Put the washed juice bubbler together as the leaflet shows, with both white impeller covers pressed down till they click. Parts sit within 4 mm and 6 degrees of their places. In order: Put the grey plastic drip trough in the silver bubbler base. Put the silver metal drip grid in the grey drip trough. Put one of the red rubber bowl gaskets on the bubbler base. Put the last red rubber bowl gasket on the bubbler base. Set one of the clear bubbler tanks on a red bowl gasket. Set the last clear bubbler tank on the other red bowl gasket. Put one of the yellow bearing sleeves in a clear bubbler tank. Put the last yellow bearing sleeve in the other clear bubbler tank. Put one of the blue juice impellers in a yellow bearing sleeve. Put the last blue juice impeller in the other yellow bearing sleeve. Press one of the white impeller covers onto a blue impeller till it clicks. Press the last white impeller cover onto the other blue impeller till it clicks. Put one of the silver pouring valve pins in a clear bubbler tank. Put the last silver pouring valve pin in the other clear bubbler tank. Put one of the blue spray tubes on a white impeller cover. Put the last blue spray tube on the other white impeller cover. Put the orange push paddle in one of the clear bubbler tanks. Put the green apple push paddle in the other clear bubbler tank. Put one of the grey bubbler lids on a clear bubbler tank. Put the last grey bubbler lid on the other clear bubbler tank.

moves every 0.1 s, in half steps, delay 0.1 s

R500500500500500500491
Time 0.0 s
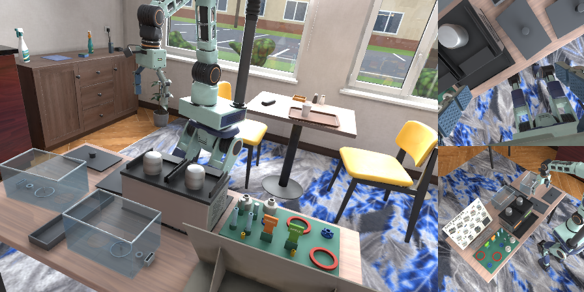C526 R449589504500600500423500564138e486489578

R493508489500498500500
R484518472500496500474
R472532451500492500500
R465542436500490500474
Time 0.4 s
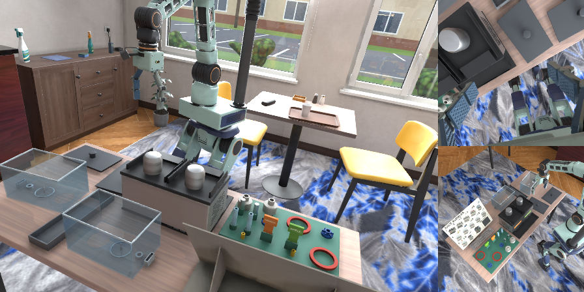C526 R445593498500600500421500561112e482491571

R459546427500488500500
R456548424500486500471
R454552422497488501500
R454552422497488501474
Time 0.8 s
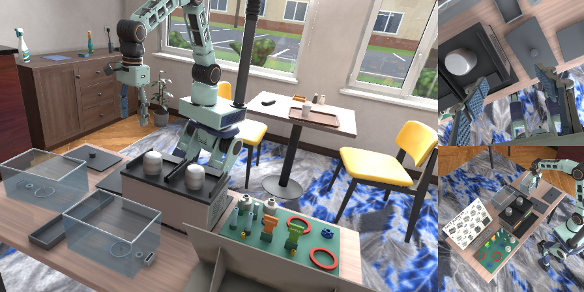C526 R436603482501600501416500554077e470500555

R454550422497486501500
R453550419497486501470
R454550422497488501500
R454552423497488501479
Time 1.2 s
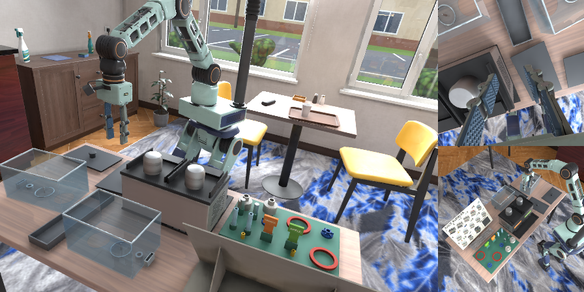C526 R426614464501600501411500545042e460515539

R460558430497488501500
R467564441497488501500
R476572458
R484580473
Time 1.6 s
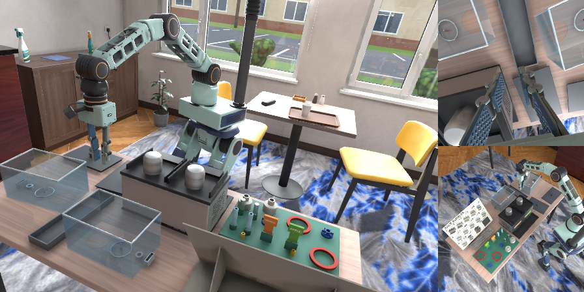C526 R419628452501600501408501538028e454532527

R492586487
R497586495
R500584500
R500582500
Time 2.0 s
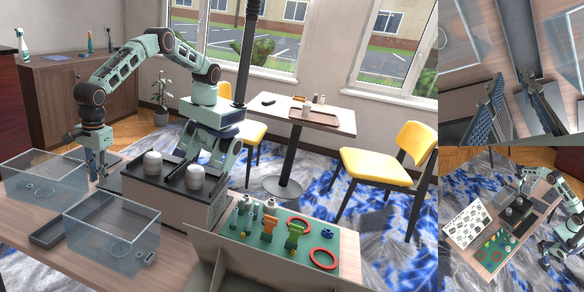C526 R418647450500600500408500538028e452542523

R500572500
R500554500
R500530500
R500512500
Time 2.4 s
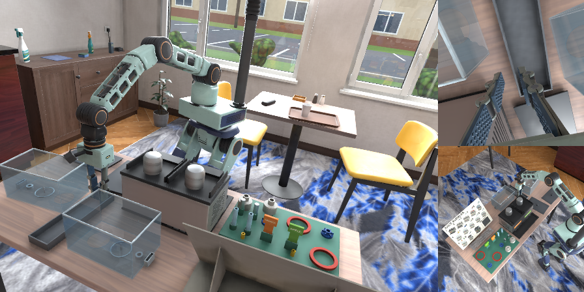C526 R418659450500600500408500538028e450548521

R500502500500498500500
hold
hold
R498510499
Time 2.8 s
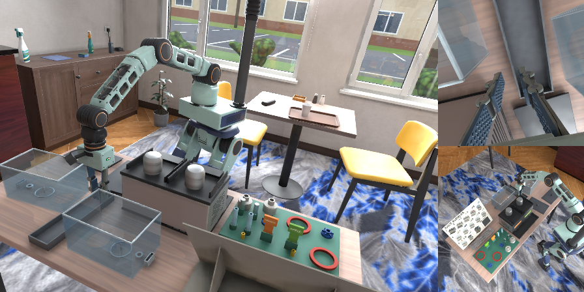C526 R418660450500600500407500537028e450548521

R494526500
R494538500
R496540501
R497534501
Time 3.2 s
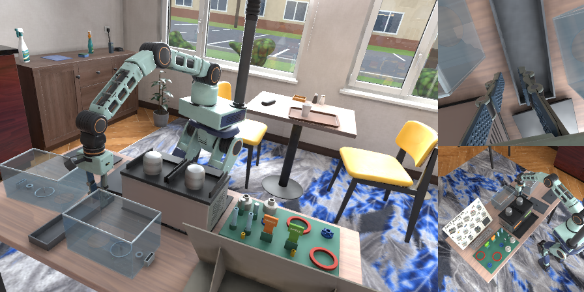C526 R417667450501600500407500537028e449554519

R500526500
R500514500
hold
R500500500
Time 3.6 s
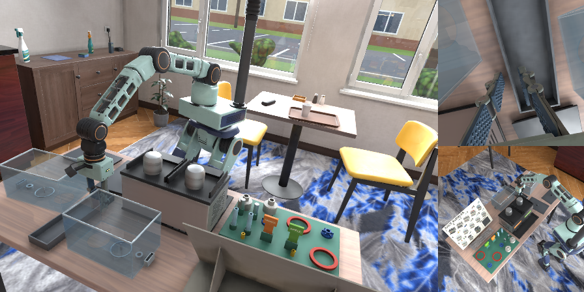C526 R417670450500600500407500537028e449556519

R500500500500500500472
hold
hold
hold
hold
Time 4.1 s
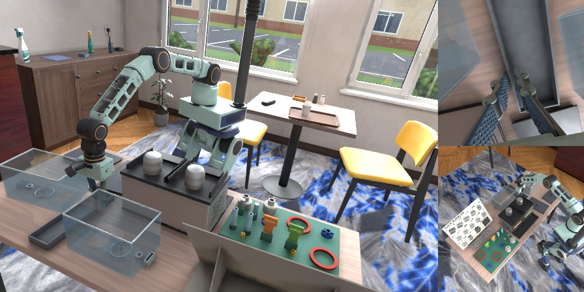C526 R417670450500600500407500537004e449556519

hold
hold
hold
R500478500
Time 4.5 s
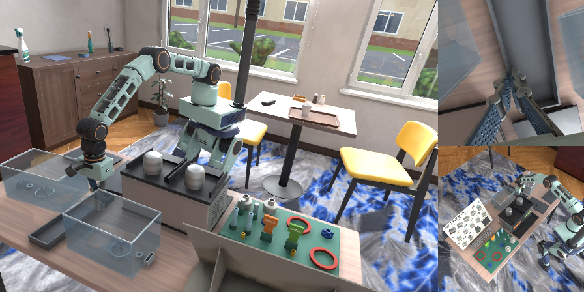C526 R417670450500600500407500537003e449556519

R500454500
R500428500
R500412500
R499396497
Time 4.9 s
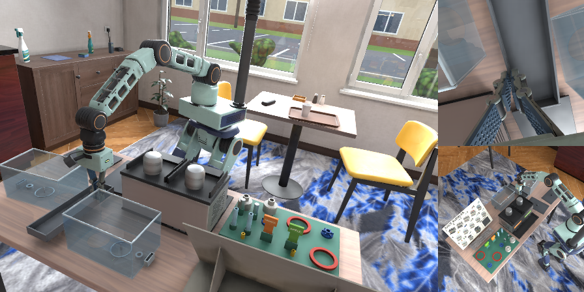C526 R417656450500600500407500537003e450547521

R501392503
R508394509
R520400517502496501500
R536410531502478501500
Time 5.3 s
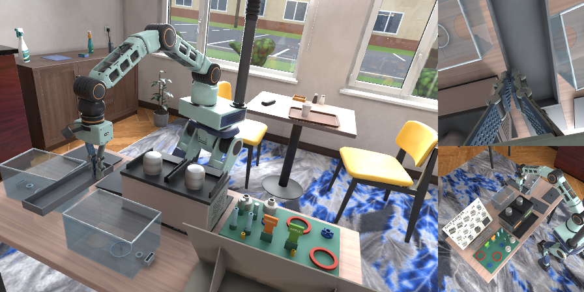C526 R419633452500600500407500536003e454533527

R553422545500458500500
R561432556500450500500
R566440560500450500500
R572446562502450501500
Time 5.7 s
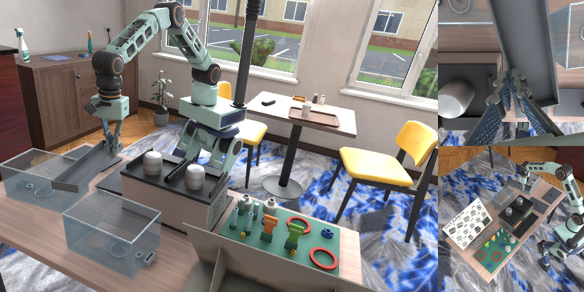C526 R432618463500600499400500502003e460514540

R572452562503452499500
R573460564503450499500
R577470568501448498500
R580482569501446498500
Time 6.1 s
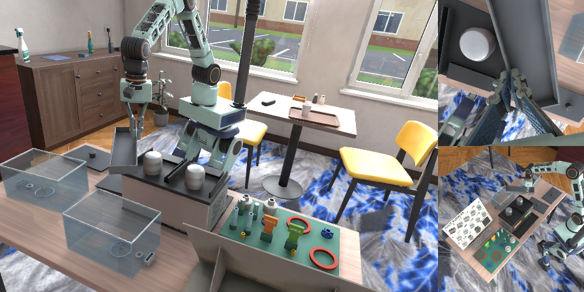C526 R448609478500600499406499465003e469501554

R582492570501444498500
R580498569503444499500
R578502568503444499500
R573508564500446500500
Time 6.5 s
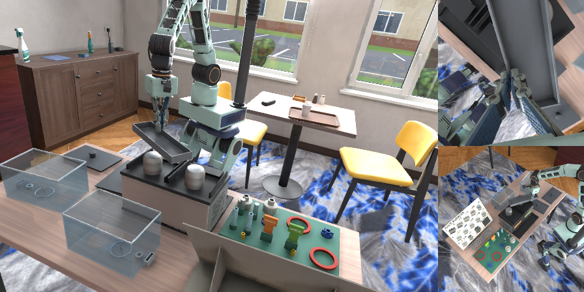C526 R465609493500600500430500429003e478493567

R569518559500452500500
R564538555501456498500
R556560548501464498500
R539578534501476498500
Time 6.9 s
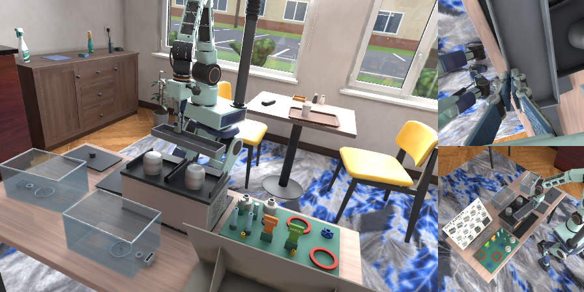C526 R479617505500600500457500410003e484490572

R523588520501486498500
R508588507
R504588501
R500586500
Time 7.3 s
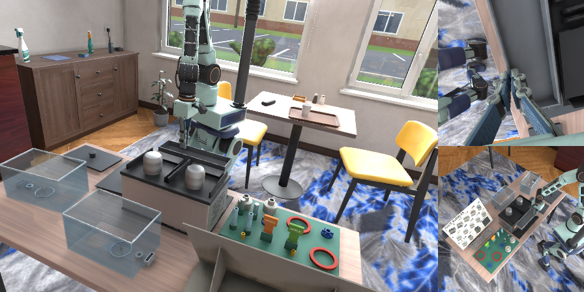C526 R482636508500600501462501407003e477496559

R499588502
R500586500
R500580500
R500566500
